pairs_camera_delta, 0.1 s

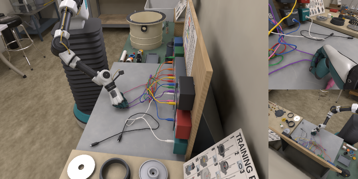R -40 99 1129, 54 59 60, 16 63 -76, 0, tips 18 37 105, 20 48 107, 7 45 63, -10 43 56, -22 42 51. Base. Camera 1583, -5 -77 -64

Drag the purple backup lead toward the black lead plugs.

position x=-16 y=+14 z=-14 rotation rx=-0.1 ry=+2.1 rz=+2.2 thumb thumb_x=+2 thumb_y=+20 thumb_z=-12 index index_x=+4 index_y=-18 index_z=-15 middle middle_x=+0 middle_y=+0 middle_z=+0 ring ring_x=+0 ring_y=+0 ring_z=+0 little little_x=+0 little_y=+0 little_z=+0 | base forward=+0 left=+0 turn_left=+0.0
